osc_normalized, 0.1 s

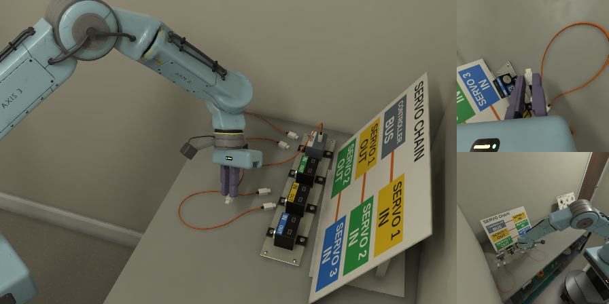R 571 -205 79, -42 -42 -80, -13 90 -41, 12. Camera 96 -732 855, 49 54 -69, 74 -68 -1

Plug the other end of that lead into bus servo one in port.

[0.101, -0.028, 0.037, -0.117, -0.231, -0.127, 1.00]
